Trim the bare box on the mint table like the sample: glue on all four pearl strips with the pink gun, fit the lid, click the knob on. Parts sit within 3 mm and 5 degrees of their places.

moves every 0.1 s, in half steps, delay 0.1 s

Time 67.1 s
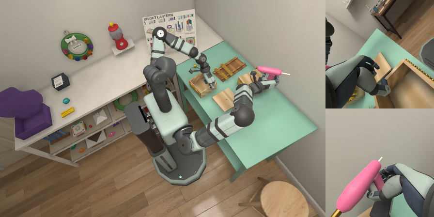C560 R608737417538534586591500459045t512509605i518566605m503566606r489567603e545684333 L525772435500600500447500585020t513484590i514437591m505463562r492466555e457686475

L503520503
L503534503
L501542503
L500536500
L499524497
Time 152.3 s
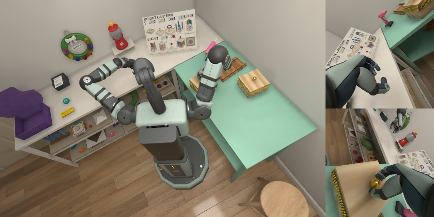C560 R517771450500600500414500551033t512516605i520562605m505562605r492534552e530667402 L411763480504600503429505430014t514479590i514442592m505463562r492467555e348696410

R497482501
R497482501
R498488499r500500501
hold
hold
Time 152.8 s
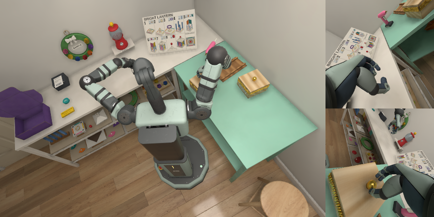C560 R516767451500600500414500551033t513517605i520562605m505562605r492534555e529666400 L411763480504600503429505430014t514479590i514442592m505463562r492467555e348696410

R501498498
hold
Rt500503500i500498500m500498500
Rt500506500i500495500m500495500
hold
Rt500505500i500495500m500495500
Rt500505500i500495500m500495500
Rt500499500i500495500m500495500
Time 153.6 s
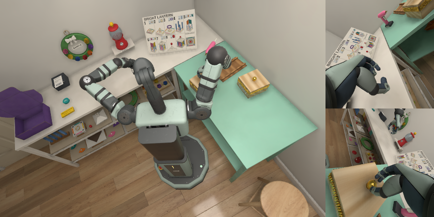C560 R516767451500600500414500551023t513522605i520557605m505557605r492534555e529666400 L411763480504600503429505430014t514479590i514442592m505463562r492467555e348696410

Rt500499500i500495500m500495500
Ri500495500m500495500
Ri500495500m500495500
Ri500494500m500495500
Rt500504499i500498499m500499499
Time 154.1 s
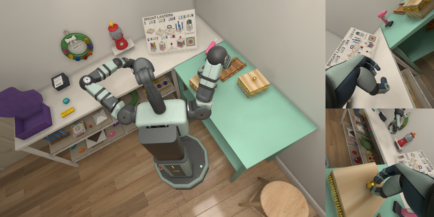C560 R516767451500600500414500551016t512522605i520550606m505550605r492534555e529666400 L411763480504600503429505430014t514479590i514442592m505463562r492467555e348696410

Rt501510497i499497498m500497498r500500499
R501502498r500500498
R501506498t501509498i499497499m500496498
R501510498m499495498
R501514498r500500499
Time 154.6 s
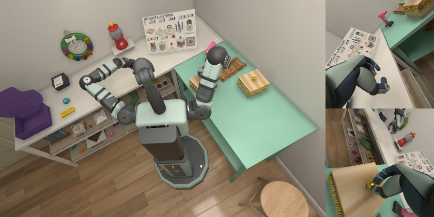C560 R516767451500600501414500551011t513525604i520547604m506549605r492534554e529666400 L411763480504600503429505430014t514479590i514442592m505463562r492467555e348696410

R501518498
R501522498
R502526496
R503530497m500497500
R503534497
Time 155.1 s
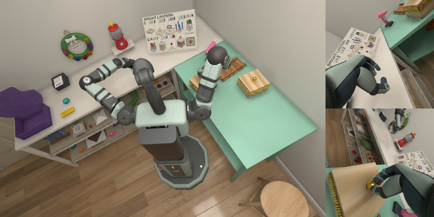C560 R516768451500600501414499551011t512524604i519547604m505548604r492534553e529666401 L411763480504600503429506430014t514479590i514442592m505463562r492467555e348696411

R503500499
hold
Ri500497499m500496498
Rt500506499
hold
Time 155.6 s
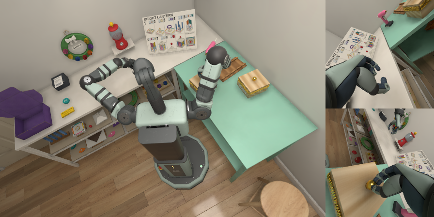C560 R516767451500600500414500551008t513526604i520547605m505547605r492534553e529666400 L411763481504600503429505430014t514479590i514442592m505463562r492467555e348696411

hold
R500490496t500503499i499499499m500498499 L504500491
R500472496t500501500i500499500m500499500 L506500481
R500444496t500498500i500501500m500501500 L509498469
R502420496t500494501i501508501m500508501r500500501e474474460 L511498461
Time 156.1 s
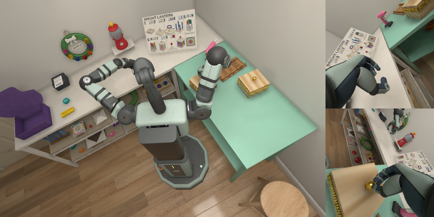C560 R516765451500600500414500551005t513529603i519545604m505546604r492534553e528665398 L412763479504600503429505430014t514479590i514442592m505463562r492467555e348696410

R501400498t500490501i500512501m500512501r500500502e453474464 L512498459
R500396500t500488501i500514501m500514500e447480472 L512498464
R498410499t500487501i500513501m500513500e461488479 L510500472
R500434500t500488500i500512500m500511500r500500501e476494489 L509500480
R503466499499500502500t500493500i500508500e489498500 L506500487
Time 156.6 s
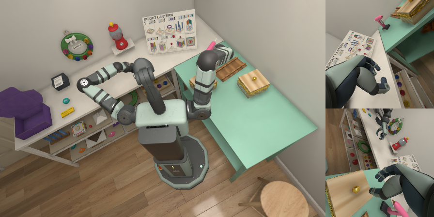C560 R516741451501600500414500552032t513516605i520560605m505560605r492534555e517658388 L414763470504600503429506430014t514479590i514442592m505463562r492467555e345696406

R503488499t500498500e498500505 L502498495
Rt500501500
hold
hold
R500500496
hold
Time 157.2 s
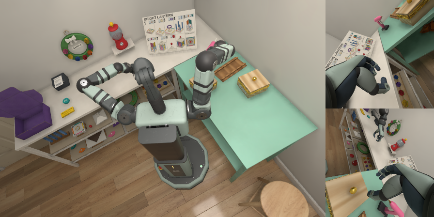C560 R516737451500600500414500552044t513511605i520568605m505567605r492534555e516658388 L415763469504600503429505430014t514479590i514442592m505463562r492467555e345695406

hold
hold
hold
hold
hold
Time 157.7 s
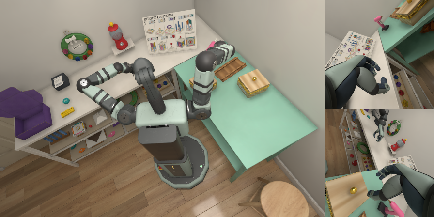C560 R516737451500600500414500552044t513511605i520568605m505567605r492534555e516658388 L415763469504600503429505430014t514479590i514442592m505463562r492467555e345695406

hold
hold
hold
hold
hold
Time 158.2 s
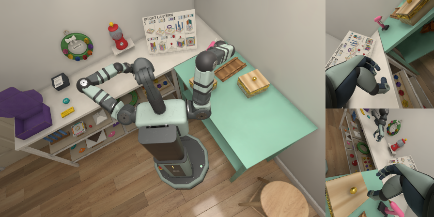C560 R516737451500600500414500552044t513511605i520568605m505567605r492534555e516658388 L415763469504600503429505430014t514479590i514442592m505463562r492467555e345695406

done
